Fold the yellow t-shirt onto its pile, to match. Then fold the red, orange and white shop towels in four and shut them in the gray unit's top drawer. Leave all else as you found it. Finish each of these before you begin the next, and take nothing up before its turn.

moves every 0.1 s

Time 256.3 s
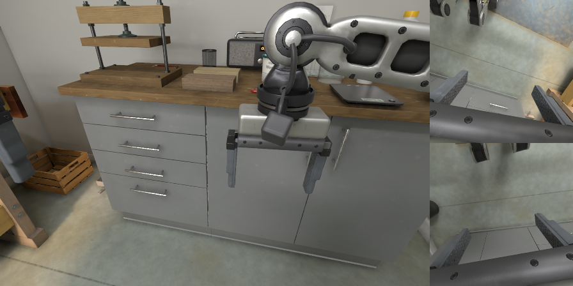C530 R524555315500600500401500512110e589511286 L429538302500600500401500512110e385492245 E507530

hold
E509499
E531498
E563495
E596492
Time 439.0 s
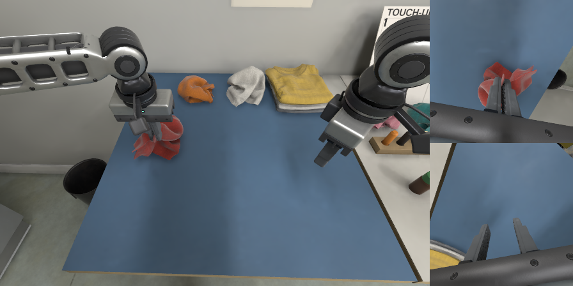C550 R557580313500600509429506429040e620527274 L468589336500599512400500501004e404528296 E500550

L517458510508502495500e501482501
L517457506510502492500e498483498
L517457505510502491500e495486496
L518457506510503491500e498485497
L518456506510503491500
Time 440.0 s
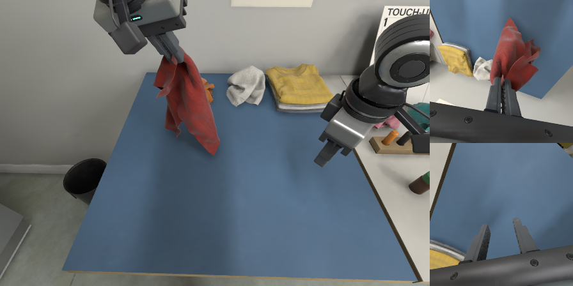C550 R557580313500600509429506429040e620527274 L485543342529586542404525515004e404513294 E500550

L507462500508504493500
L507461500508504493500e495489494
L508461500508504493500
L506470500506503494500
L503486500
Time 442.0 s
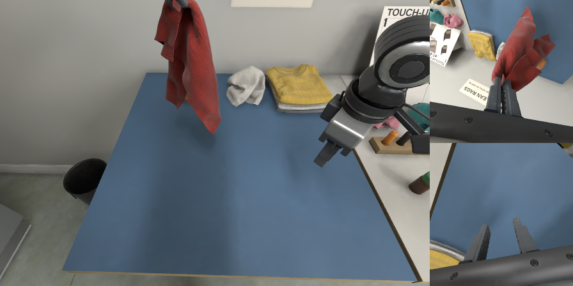C550 R557581313500600509429506429040e620527274 L489523342543574551410535525004e402508292 E500550

hold
hold
E501496
E507478
E514453
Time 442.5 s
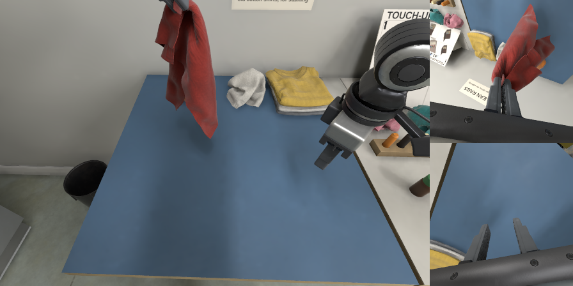C548 R557581312500600509429506430040e620527273 L490523341543574551410535526004e403509292 E500549

E519435
E519437
E513458
hold
hold
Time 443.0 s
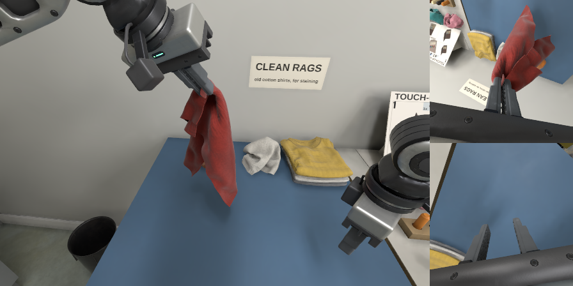C533 R564587304501600509423506436040e623533259 L499529338547574547412535533004e408514296 E505533

hold
hold
hold
hold
hold
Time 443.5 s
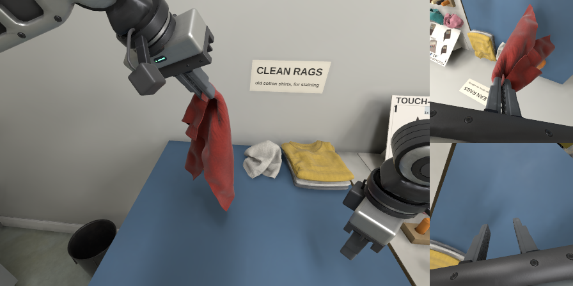C533 R564587303501600509423506436040e623533259 L499529338547574547412535533004e408514296 E505533

hold
hold
hold
hold
hold
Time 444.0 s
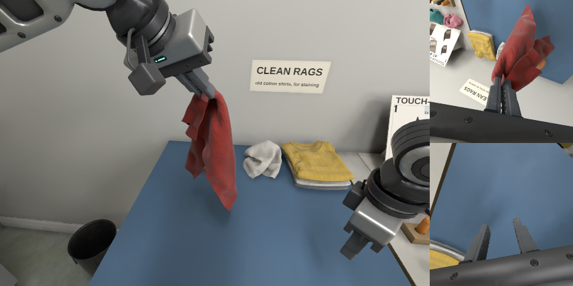C533 R564587303501600509423506436040e623533259 L499529338547574547412535533004e408514296 E505533

hold
hold
hold
L502505490
L504510480
L505512476
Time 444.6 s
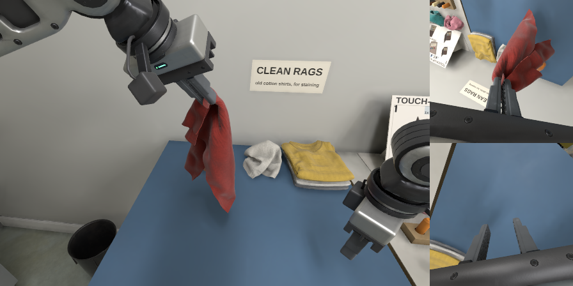C533 R564587303501600509423506436040e623533259 L500531334547574547412535534004e407515296 E505533

L505512476
L504512476
L504512476
L505512476e498498499
L505512476
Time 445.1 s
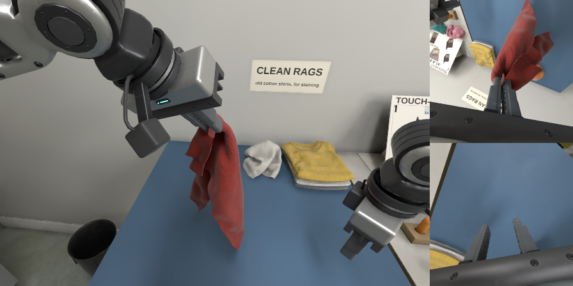C533 R564587303501600509423506436040e623533259 L503538321547574547412535533004e407515296 E505533

L505511475
L504510477
L503506486
hold
hold
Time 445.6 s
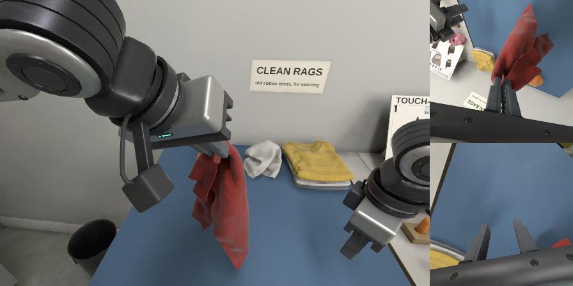C533 R564587303501600509423506436040e623533259 L504541313547574547412535533004e408514296 E505533

L500500500
L500500500
hold
hold
hold
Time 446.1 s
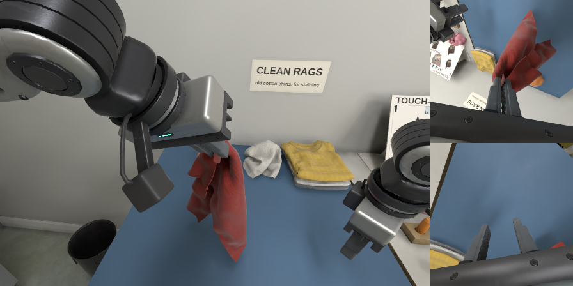C533 R564587303501600509423506436040e623533259 L504541313547574547412535534004e408514296 E505533

hold
hold
hold
hold
hold
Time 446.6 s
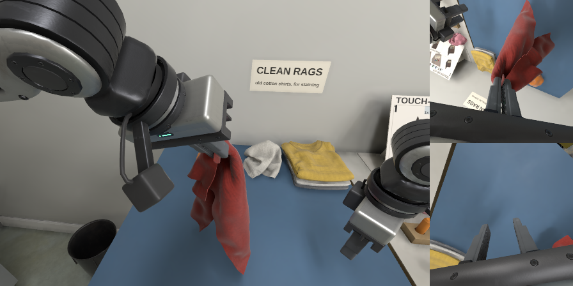C533 R564587303501600509423506436040e623533259 L504541313547574547412535533004e408514296 E505533

hold
hold
hold
hold
hold
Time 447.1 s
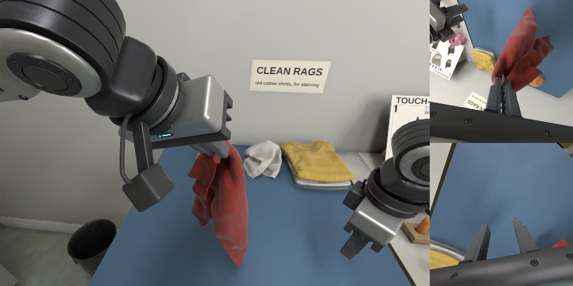C533 R564587303501600509423506436040e623533259 L504541313547574547412535533004e408514296 E505533

hold
hold
hold
hold
hold
